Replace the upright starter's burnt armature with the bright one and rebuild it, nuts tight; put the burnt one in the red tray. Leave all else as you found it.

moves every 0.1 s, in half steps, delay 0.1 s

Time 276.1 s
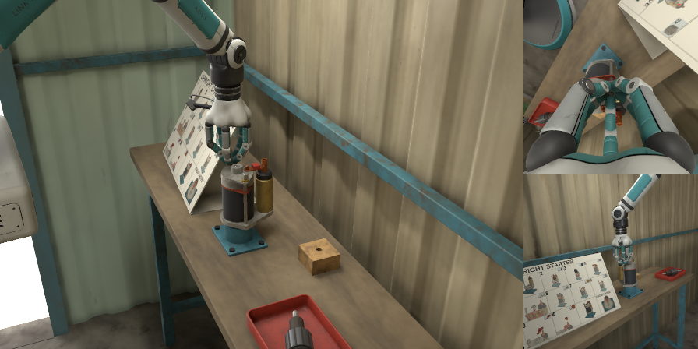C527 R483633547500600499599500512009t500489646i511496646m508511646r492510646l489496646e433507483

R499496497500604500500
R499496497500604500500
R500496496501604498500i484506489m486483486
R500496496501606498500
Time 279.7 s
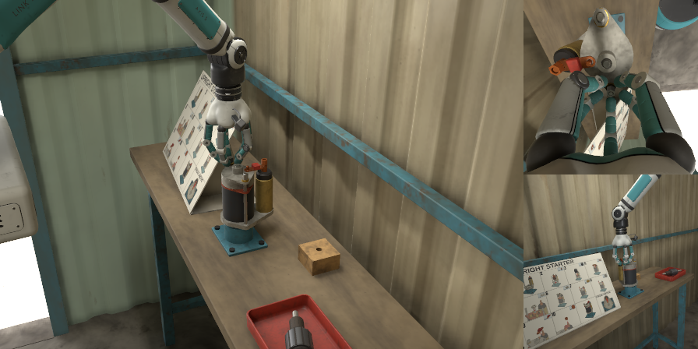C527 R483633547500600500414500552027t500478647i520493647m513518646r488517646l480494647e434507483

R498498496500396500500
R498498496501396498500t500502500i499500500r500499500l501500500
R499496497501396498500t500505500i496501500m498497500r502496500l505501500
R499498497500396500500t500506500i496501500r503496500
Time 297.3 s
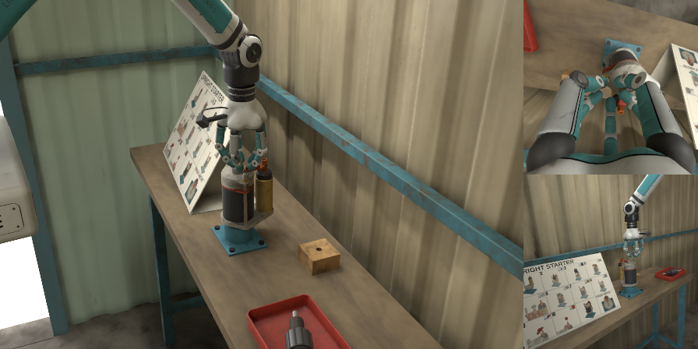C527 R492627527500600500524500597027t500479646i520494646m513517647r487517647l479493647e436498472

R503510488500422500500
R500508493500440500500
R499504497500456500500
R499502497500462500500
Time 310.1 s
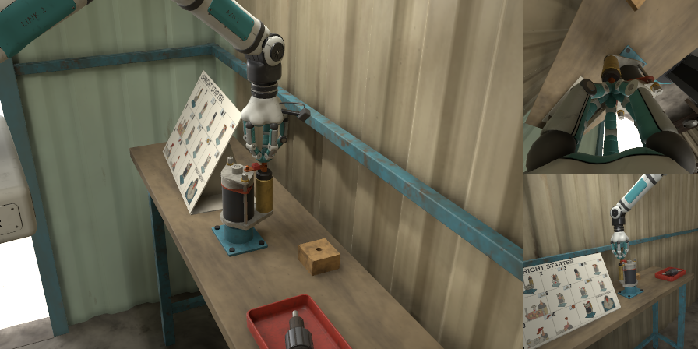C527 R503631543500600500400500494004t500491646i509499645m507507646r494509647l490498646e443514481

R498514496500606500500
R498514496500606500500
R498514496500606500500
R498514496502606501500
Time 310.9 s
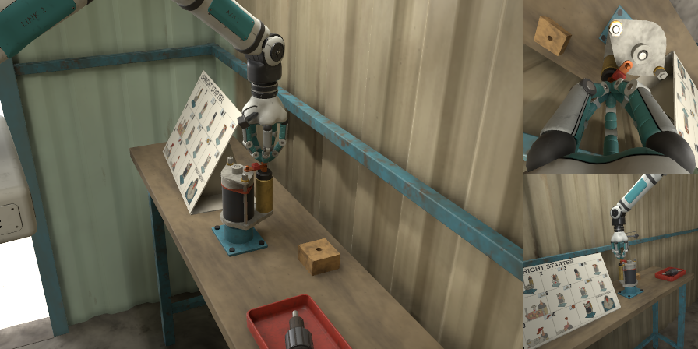C527 R503631543500600500496500600004t500490646i509497646m506508646r494509647l490497646e443514481

R498514496500606500500
R498514496500606500500
R498516496500606500500
R498514496500606500500
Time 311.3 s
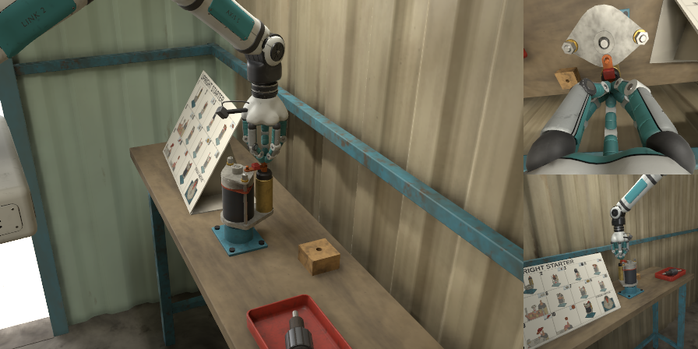C527 R503631543501600500569500573004t500490646i509497646m506508646r494509647l490497647e443514481

R498514496500606500500
R498514496502606501500
R498514496502606501500
R497514498500606500500
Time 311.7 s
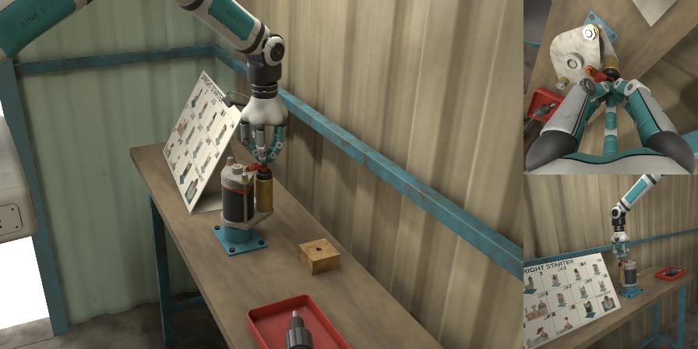C527 R503631543500600500600500502004t500490646i509497646m506508646r494509647l490497647e443514481

R497514498499606502500
R498514499500606500500
R499514497500606500500
R498514496500606500500
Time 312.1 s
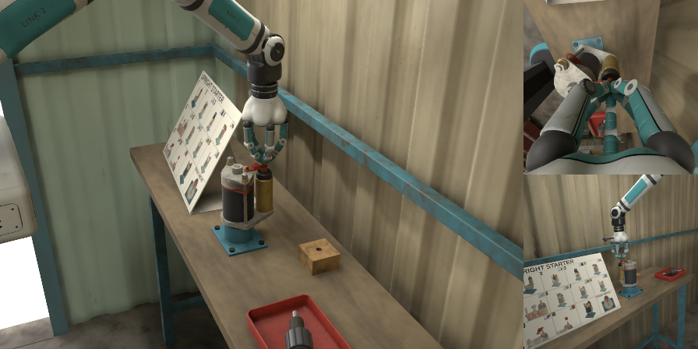C527 R503631543500600500572500430005t500490646i509497646m506508646r494509647l490497646e443514481

R499514497500606500500
R499514497500606500500
R498514496502606501500t500504498i495502497m497496497r503495496l506501497
R498514496502606501500t500501499i499500499m499499499r501499499l501500499
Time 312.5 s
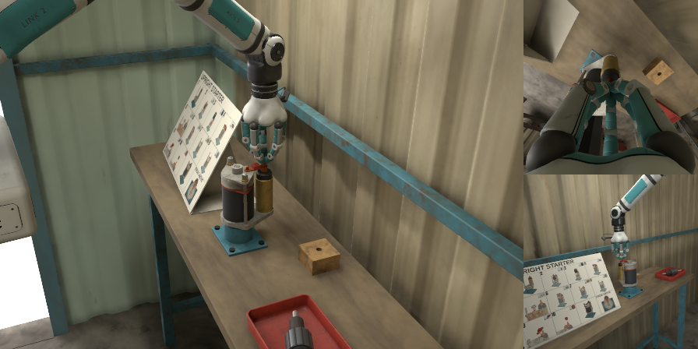C527 R503631543500600500500500400005t500490646i509497646m506508646r494509647l490498646e443515481

R499512497500596500500t500499500i501500500m500501500r499500500l499500500
R498506496500558500500
R498496496500510500500t500499500m501500500r499500500
R498496496500456500500i501500500m501500500l499499500
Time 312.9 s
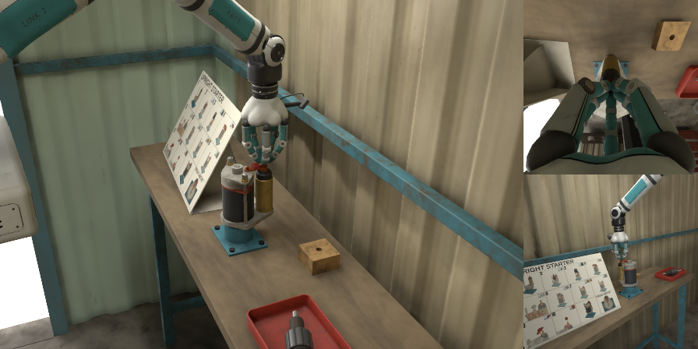C527 R503631543500600500449500414009t500488647i511496647m507510647r493511648l488497647e443514481

R498498496500414500500t500497500i503499500m502503500r498503500l497499500
R499498497500398500500t500493500i506498500m504506500r496505500l493497500
R499496497500396500500t500492500i508497500m505507500r495506499l492497500
R499496497502396501500
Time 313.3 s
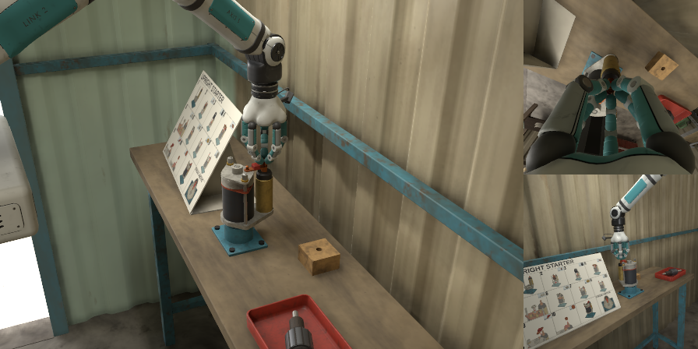C527 R503631543500600499509499400017t500483647i515495646m510513646r490514647l485495647e443514481

R499498497502396501500t500497500
R499498497501396498500
R499498497501396498500i501500500
R498498496500396500500
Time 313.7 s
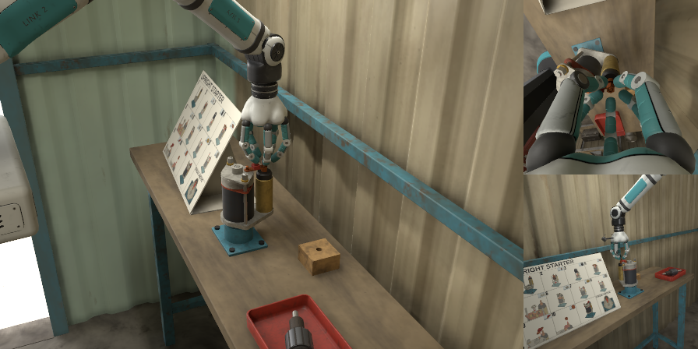C527 R503631543500600500577500436027t500479647i520493647m513517647r487517646l480494647e442514481

R499498494499396502500
R499498497500396500500
R499498497500396500500
R499498497500394500500
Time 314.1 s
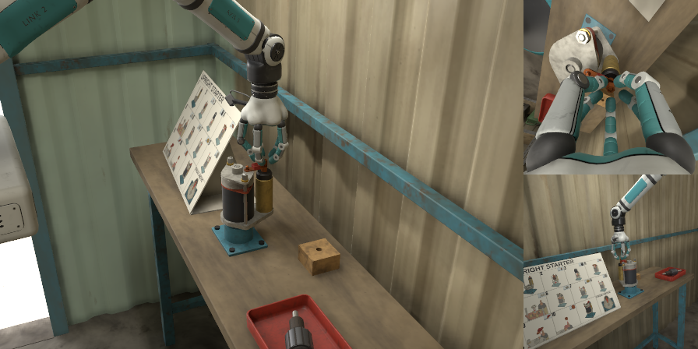C527 R503631543500600500599500510027t500479647i520493647m513517647r487517646l480494647e442514480

R499498497500394500500
R499498497500396500500
R498498496500396500500
R498498496500396500500
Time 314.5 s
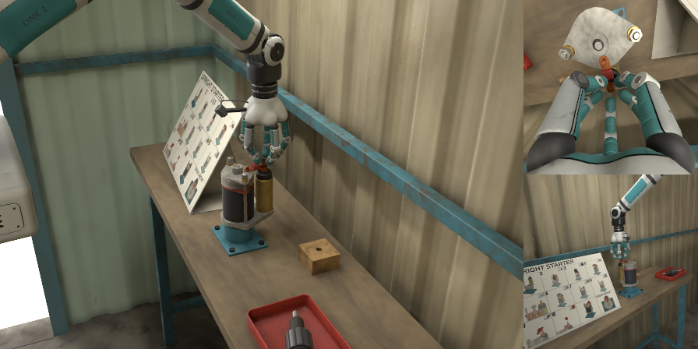C527 R503631543500600500562500578027t500479647i520493647m513517647r487517646l480494647e442514480

R499498497500396500500
R499498497500396500500
R499498497500396500500
R499498497500396500500
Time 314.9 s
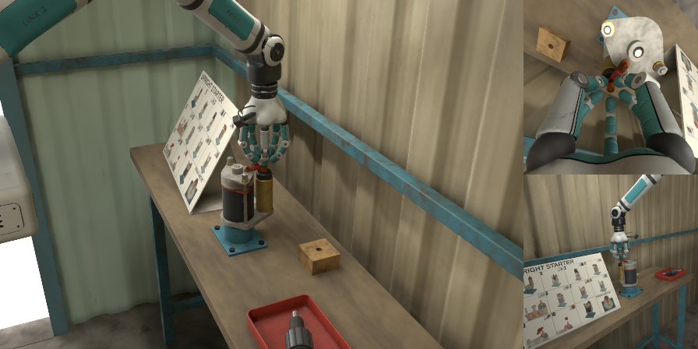C527 R503631543500600500488500599027t500479647i520493647m513517647r487517646l480494647e442514480

R499498497500396500500
R498498496500396500500
R498496496500396500500
R499496497500396500500
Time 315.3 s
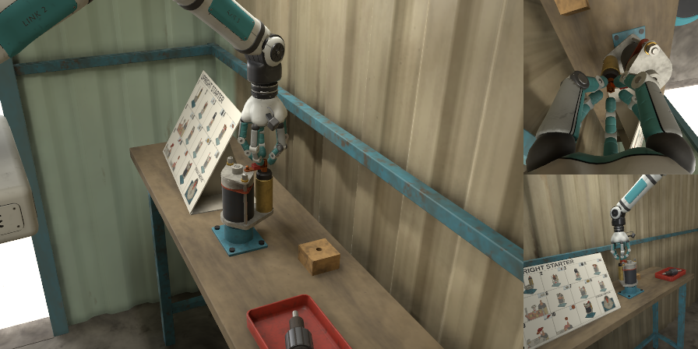C527 R503631543500600500421500561027t500479647i520493647m513517647r487517646l480494647e443514480

R499498497500396500500
R499498497500396500500t500501500i499500500m499499500r500499500l502500500
R499498497500396500500t500505500i496501500m497496500r503497500l505501500
R499498497502396501500i495502500r503496500l505502500
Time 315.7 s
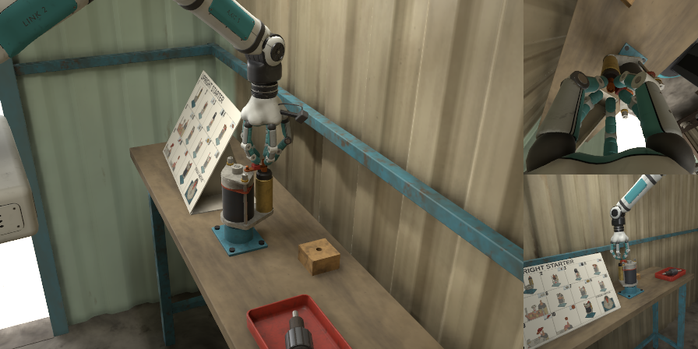C527 R503631543500600500401500486026t500479647i520493647m512517647r487517646l480494647e443514481

R499498497502426501500t500505500i495502500m497495500r503496500l506502500
R499498497501470498500t500505500i495502500m497495500r503496500l506502500
Rt500505500i495502500m496495500r503496500l506502500
R498496496t500505500i495502500m496495500r503496500l506502500
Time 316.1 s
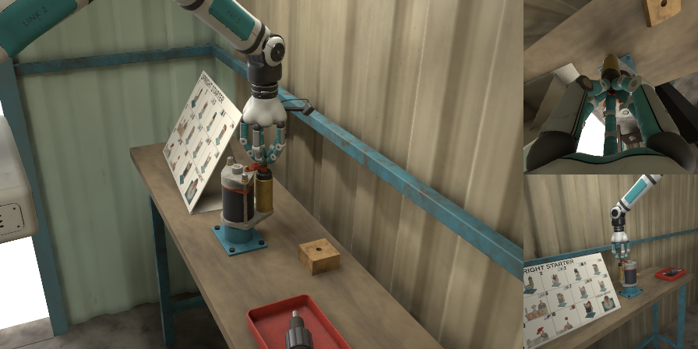C527 R503631543500600500416500446014t500486647i514495647m509512647r491513647l487496647e443514480

Rt500505500i494502500m496495499r503495500l506502499
Rt500506500i494502500m499499499r503495500l502501499
R499506497t500501499i492502500r504495499
R499514497i497501498r505493501
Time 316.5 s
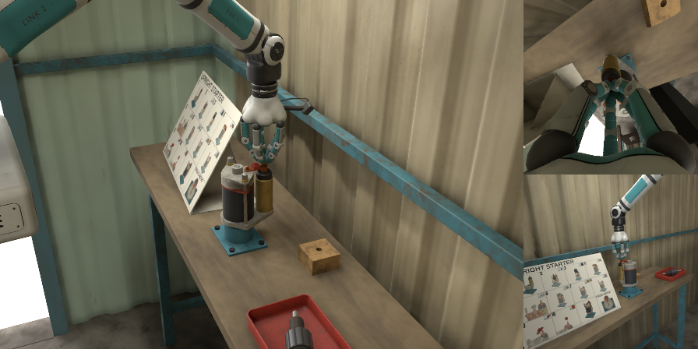C527 R503630543500600500416500446007t500490648i511497649m507510648r493510648l489497648e442513480

R498516496499532502500t500507496i490502494m495492496r505492495l510503495
R498516496499574502500t500510496i488503492m493490494r507490492l512503494
R499514497500598500500r506489490l510503495
R498514496500606500500r506490492l510502495
